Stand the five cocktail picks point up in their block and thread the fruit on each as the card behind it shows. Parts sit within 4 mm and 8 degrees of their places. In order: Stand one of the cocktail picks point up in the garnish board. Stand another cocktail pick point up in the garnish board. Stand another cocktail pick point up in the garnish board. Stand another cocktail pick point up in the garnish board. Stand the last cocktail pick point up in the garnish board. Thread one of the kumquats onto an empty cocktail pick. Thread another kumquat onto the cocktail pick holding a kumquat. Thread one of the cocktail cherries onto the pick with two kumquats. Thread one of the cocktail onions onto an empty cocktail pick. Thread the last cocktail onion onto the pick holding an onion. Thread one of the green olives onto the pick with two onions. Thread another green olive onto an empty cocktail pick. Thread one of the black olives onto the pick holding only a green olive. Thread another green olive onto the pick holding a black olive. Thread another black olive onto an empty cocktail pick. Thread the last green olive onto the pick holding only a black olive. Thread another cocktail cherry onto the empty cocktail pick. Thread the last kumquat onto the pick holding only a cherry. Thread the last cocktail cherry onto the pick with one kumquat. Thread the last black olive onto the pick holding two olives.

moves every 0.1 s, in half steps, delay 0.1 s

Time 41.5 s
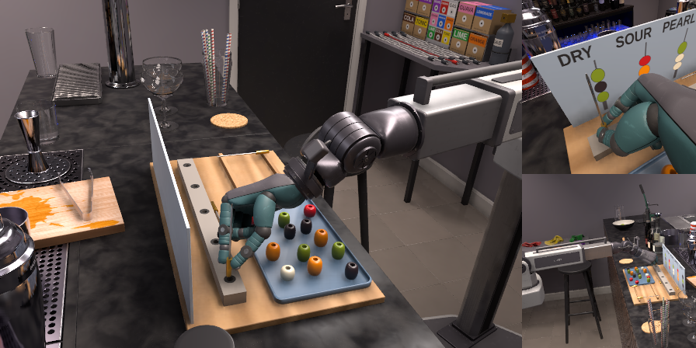C528 R493601379474571435410505543000t515539622i517557621m507533576r492529569l483530561e554565415

hold
R500506502500500498500
R500510502499500496500
R498510502
R498508502
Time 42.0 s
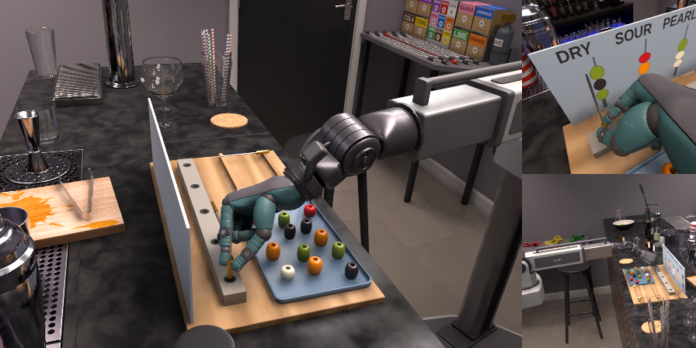C528 R493602379475571435410507543000t515539622i517557621m507534576r492529569l483530561e554565415

R498508500
R498508500
hold
hold
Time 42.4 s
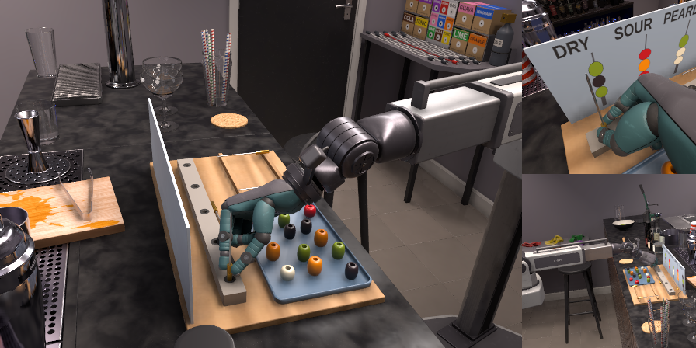C528 R493604379475572435410507543000t515539622i517557621m507534576r492529569l483530561e554567415

R500500500
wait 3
R498506500
R498512500
R498512500
